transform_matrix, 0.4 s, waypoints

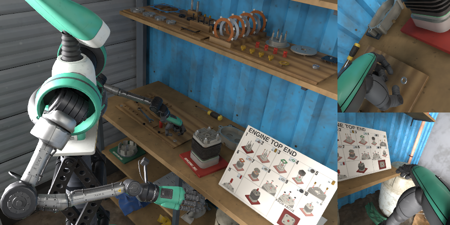R 383 -293 166, 51 29 -81, 84 -38 39, 96, tips 15 -21 118, 21 115 119, 4 116 120, -12 116 116, -28 111 97. L 436 290 32, 0 1 -100, -100 -8 0, 16, tips 17 -25 106, 17 -69 108, 7 -44 74, -10 -40 66, -22 -39 59. Base. Camera 184 -1098 1038, 13 84 -52, 99 -12 5
right matrix: 0.195 0.840 0.506 0.383 0.881 -0.377 0.287 -0.293 0.432 0.390 -0.813 0.166; gripper: 0.096; thumb: 0.015 -0.021 0.118; index: 0.021 0.115 0.119; middle: 0.004 0.116 0.120; ring: -0.012 0.116 0.116; little: -0.028 0.111 0.097
left matrix: 0.083 -0.996 -0.005 0.436 -0.996 -0.084 0.013 0.290 -0.013 0.004 -1.000 0.032; gripper: 0.016; thumb: 0.017 -0.025 0.106; index: 0.017 -0.069 0.108; middle: 0.007 -0.044 0.074; ring: -0.010 -0.040 0.066; little: -0.022 -0.039 0.059
base: 0.000 0.000 0.000

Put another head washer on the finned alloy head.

right ring: -0.012 0.115 0.117; little: -0.028 0.113 0.096
left matrix: 0.075 -0.997 -0.005 0.437 -0.997 -0.075 0.014 0.279 -0.015 0.004 -1.000 0.004; gripper: 0.015; index: 0.017 -0.068 0.107
